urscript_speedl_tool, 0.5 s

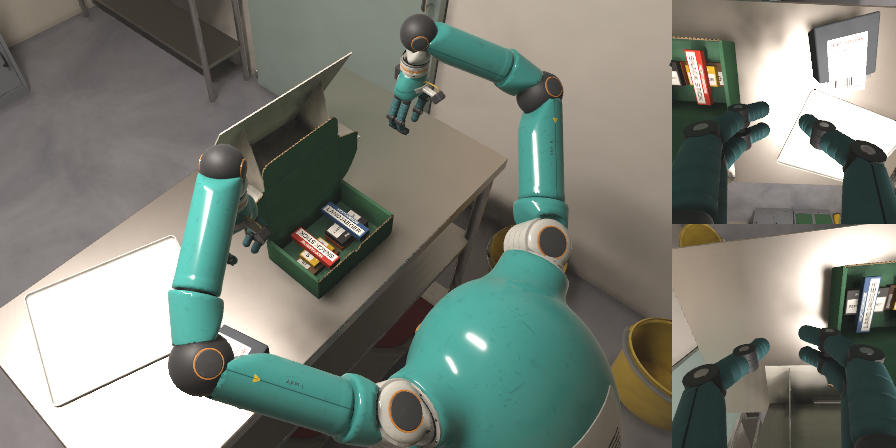R 165 903 993, 2 100 3, -70 3 -71, 28, tips 0 -23 146, 12 22 147, -12 22 147. L -178 900 631, 0 100 1, -68 1 -73, 28, tips 0 23 145, 12 -22 147, -12 -21 147. Base. Camera 1158, 0 79 61, 100 0 0

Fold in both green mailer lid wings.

speedl(in_tool([0.000, 0.000, 0.000, 0.00, 0.00, 0.00]), a=5) # right
rq_move(198) # right
set_thumb([0.000, 0.000, 0.000]) # right
set_index([0.000, 0.000, 0.000]) # right
set_middle([0.000, 0.000, 0.000]) # right
speedl(in_tool([0.000, 0.000, 0.000, 0.00, 0.00, 0.00]), a=5) # left
rq_move(199) # left
set_thumb([0.000, 0.000, 0.000]) # left
set_index([0.000, 0.000, 0.000]) # left
set_middle([0.000, 0.000, 0.000]) # left
set_base([0.004, -0.012, 0.035])
